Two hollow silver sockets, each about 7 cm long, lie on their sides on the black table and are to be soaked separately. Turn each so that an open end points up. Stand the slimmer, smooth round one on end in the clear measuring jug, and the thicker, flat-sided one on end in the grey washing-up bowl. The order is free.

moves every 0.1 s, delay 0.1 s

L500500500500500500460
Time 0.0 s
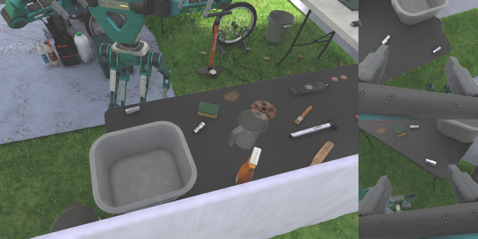C553 R400634487567562459449499414094e315655514 L515628479468566432406489533094e556650554

L503504496500501499460
L508510490500502498460
L516518481501503497460
L523526473501504495460
L527531467501505494500
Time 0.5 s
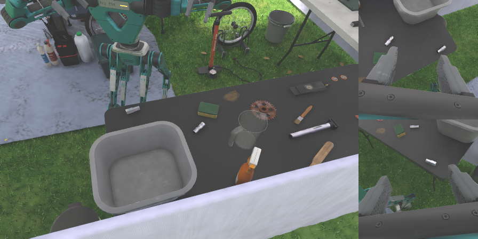C553 R400634487567562459449499414094e315655514 L520634473468568434407492537061e556651555

L528532465500504495500
L528533465500504495500
L529533465500503495500
L529532464499503496500
L529532464499502497500
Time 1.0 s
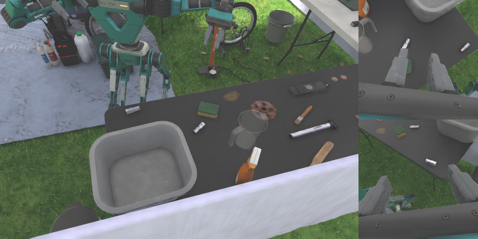C553 R400634487567562459449499414094e315655514 L535652453469571437410500544034e557651551

L529532464500502498500
L528532464499502498500
L528532464499501498500
L528532464499501498500
L528532463
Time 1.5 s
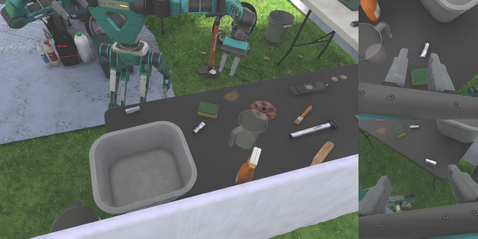C553 R400634487567562459449499414094e315655514 L551670434469572438412504548034e558650540

L528532463499500499500
L528532464498500499500
L527530465
L522525471
L514518480
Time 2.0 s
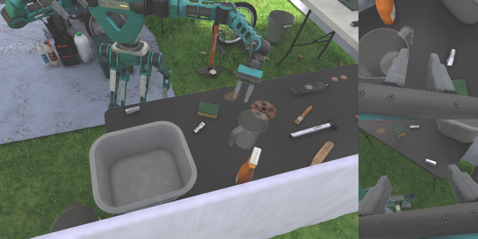C553 R400634487567562459449499414094e315655514 L566687414469571437413506549034e557651520

L507509489
L503503495
L501500499499500500500
L499500500
hold
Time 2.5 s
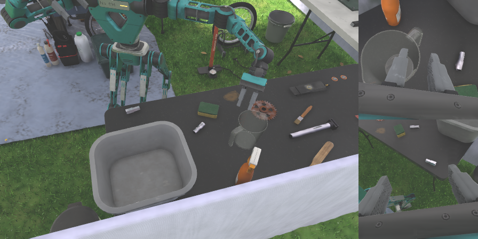C553 R400634487567562459449499414094e315655514 L569691410469571436413506549034e555651512

hold
L499505498
L498512496
L496520494
L495525493
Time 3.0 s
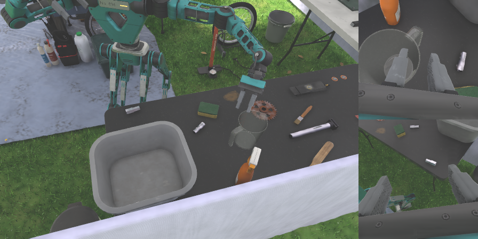C553 R400634487567562459449499414094e315655514 L568695409470571436413506548034e554652512

L495523493
L497516495
L498508498
L500503500
hold
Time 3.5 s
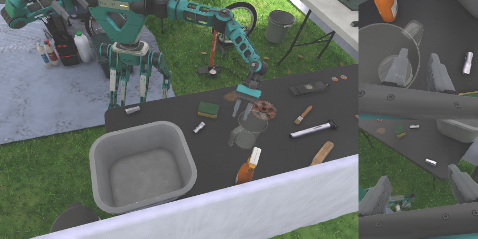C553 R400634487567562459449499414094e315655514 L566704406469570436413506548034e553653508

L500500500500500500495
hold
L500500500500500500495
L500500500500500500495
L500500500500500500495
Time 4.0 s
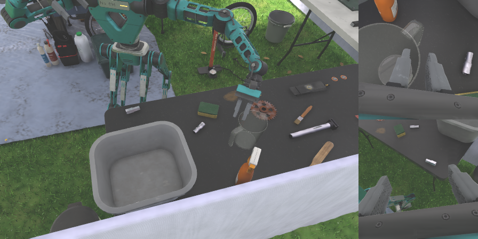C553 R400634487567562459449499414094e315655514 L566704406469570436413506548024e553653508

L500500500500500500495
L500500500500500500495
L500500500500500500495
L500500500500500500495
L500500500500500500496
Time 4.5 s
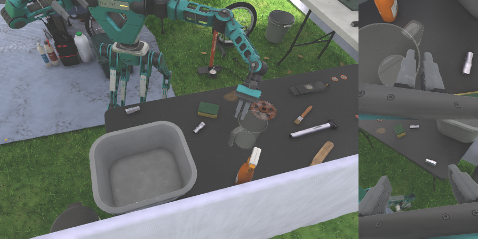C553 R400634487567562459449499414094e315655514 L566704406469570436413506548012e553653508

L500500500500500500497
L500500500500500500497
hold
L500500500500500500497
hold
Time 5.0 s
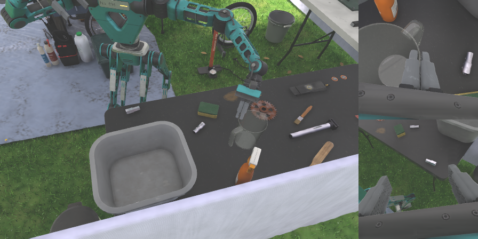C553 R400634487567562459449499414094e315655514 L566704406469570436413506548006e553653508

hold
L500500500500500500505
hold
hold
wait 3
L497497503
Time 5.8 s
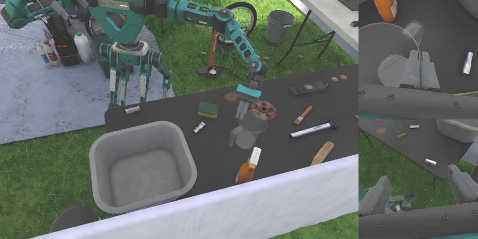C553 R400634487567562459449499414094e315655514 L566704406469570436413506549005e553653508

L494495508
L492496512
L491499513
L492502510
L495503506
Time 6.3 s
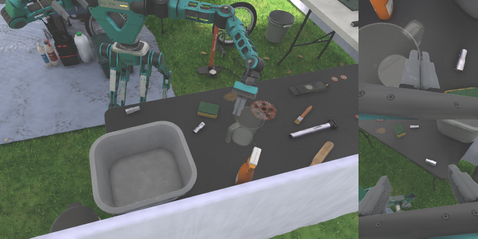C553 R400634487567562459449499414094e315655514 L563703411469571436413506548005e555652515

L498502503
hold
hold
hold
L500500500500500500529
hold
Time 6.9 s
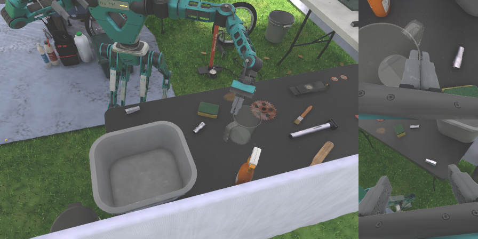C553 R400634487567562459449499414094e315655514 L561704413469571436413506548005e556652517

hold
hold
hold
hold
hold
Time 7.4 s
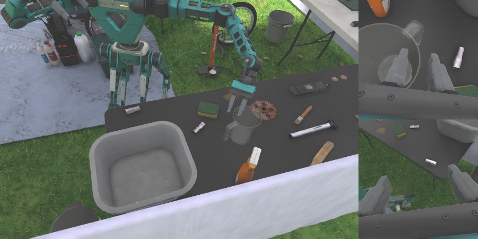C553 R400634487567562459449499414094e315655514 L561704413469570436413506548034e556652517

hold
L500495501
L501488503
L503478506
L502472508500500499500
L487481510499503498500e504500516
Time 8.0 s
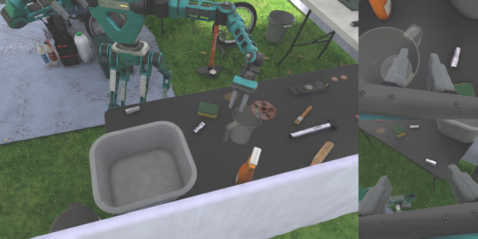C553 R400634487567562459449499414094e315655514 L562697415469571436413506548034e557651519

L471496510499506496513e504501516
L461512508499508496500e503500511
L457524507500510497500e502499505
L458533506502510500500e501501497
L461536504503509503500
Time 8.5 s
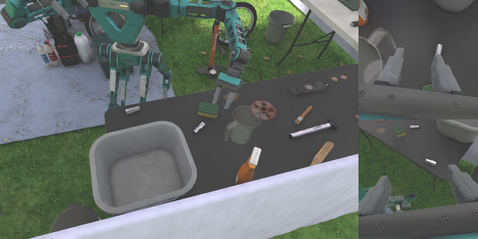C553 R400634487567562459449499414094e315655514 L544701419465572440421511560047e558651525

L468540502505507506500
L476540501505505508500
L487532499503503505500
L495521498
L499510499
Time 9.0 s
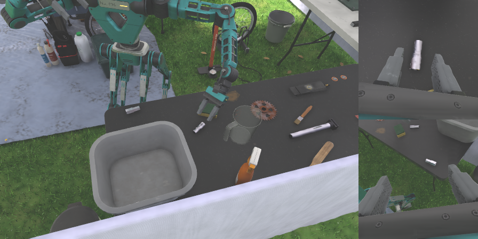C553 R400634487567562459449499414094e315655514 L531720420453572449427500568047e556653517

hold
hold
hold
L499505499
L497512498
L496519496
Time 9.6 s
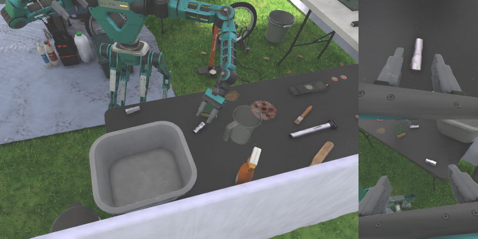C553 R400634487567562459449499414094e315655514 L531723420453572449426500568047e556653515

L496522495
L496520496
L496516497
L498512498
L499508498
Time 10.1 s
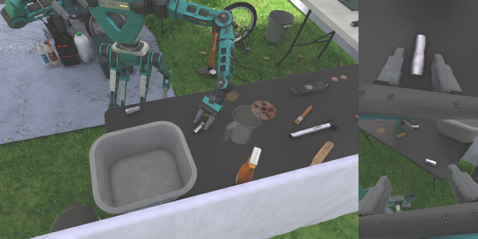C553 R400634487567562459449499414094e315655514 L528733418453572449427500568047e553656509

hold
hold
L500500500500499500460
L500500500500499500460
L500500500500500500460
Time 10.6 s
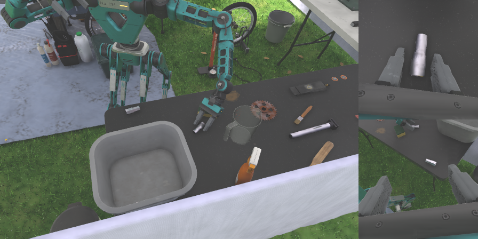C553 R400634487567562459449499414094e315655514 L528735417453572449426500567041e553656508

L500500500500501500464
hold
hold
hold
hold
L498495495500498501500
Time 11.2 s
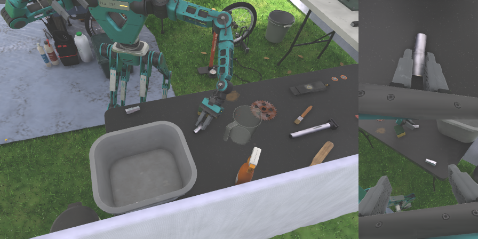C553 R400634487567562459449499414094e315655514 L528735417453572449426500568022e553656508

L497490487500497502500
L493488471500495503500
L490491458500493502500e486504470
L489498453500494500500e479506462
L491504455500496499500e474508462
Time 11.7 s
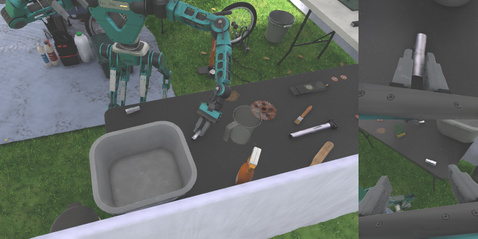C553 R400634487567562459449499414094e315655514 L524731403455571445421497561022e549658500

L492509467500498498500
L494508477499499498500
L498506486499499498500
L499504493
L500502497
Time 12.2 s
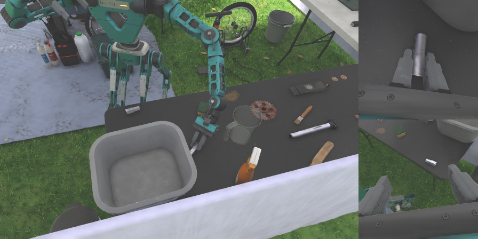C553 R400634487567562459449499414094e315655514 L521734388459572444419500559022e538662486

hold
hold
hold
L500500500500500500516
hold
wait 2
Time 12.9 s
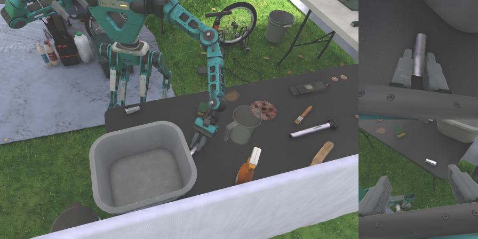C553 R400634487567562459449499414094e315655514 L521735388459572444419500559027e537663485

hold
hold
L501498501
L501495501
L500487500
L500478501498500501500
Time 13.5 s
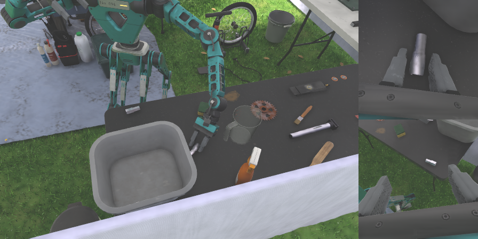C553 R400634487567562459449499414094e315655514 L521734388459572444419500559038e538662485

L504475506495500503500
L508477512490500506500
L509483515487500509509
L508492513486500510500
L507498509487501510500
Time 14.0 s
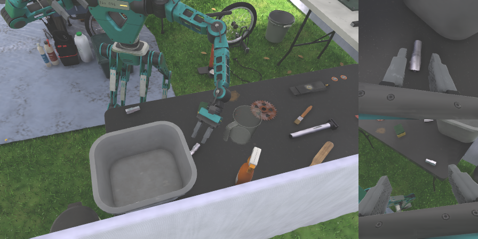C553 R400634487567562459449499414094e315655514 L524722393453560435419501559038e546659496

L505502505488501509500
L503503502489500508500
L501503500492500506500
L500502500496500503500
hold
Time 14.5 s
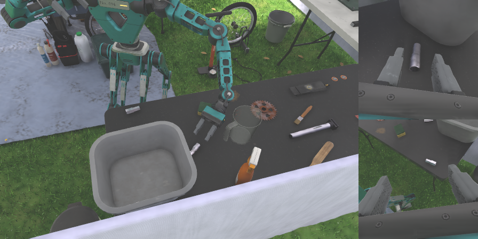C553 R400634487567562459449499414094e315655514 L526723395445537425419500559047e548666500

hold
hold
L498507497
L496515493
L494520491
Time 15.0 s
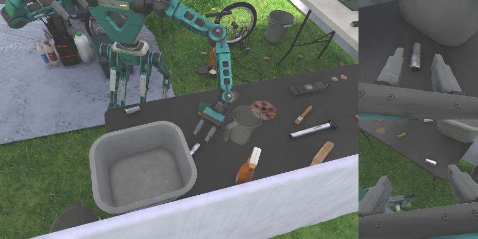C553 R400634487567562459449499414094e315655514 L526725394445536425419500559047e547667499

L494521492
L495517494
L497511496
L498505498
hold
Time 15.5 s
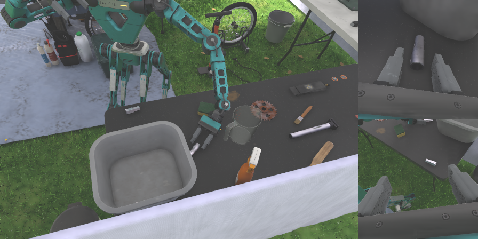C553 R400634487567562459449499414094e315655514 L523734391445536425419500559047e541675494

hold
L500500500500500500460
L501500500500500500460
L500500500500500500460
L500500500500500500460
L500500500500500500464
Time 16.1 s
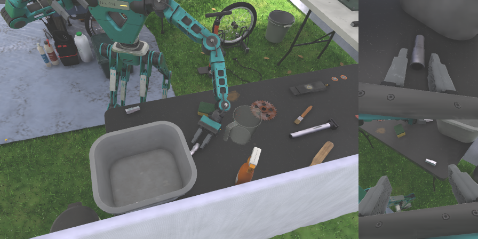C553 R400634487567562459449499414094e315655514 L523734391445536425419500559031e541675494

hold
hold
hold
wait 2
L500493501500503497500
L499484504500506494500
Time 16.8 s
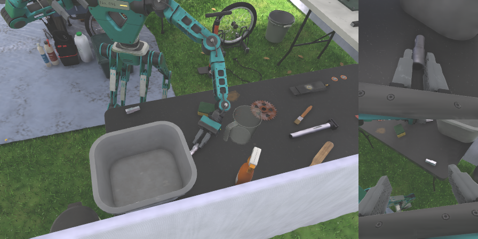C553 R400634487567562459449499414094e315655514 L523734391445537425420501559022e541675494

L499472507500509491500
L500467511501512487500
L501466513501512485500
L502467514501512485500
L504469515501512486500
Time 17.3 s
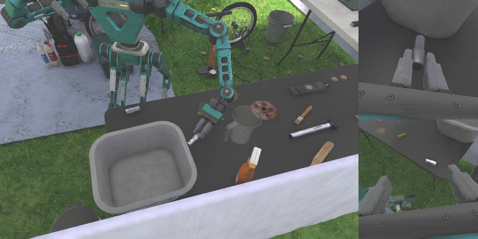C553 R400634487567562459449499414094e315655514 L523718396441550437434517574022e547662498

L505470515502511485500
L506472514502511484500
L508472513501511485500
L510473512501510485500
L511474512502510484500
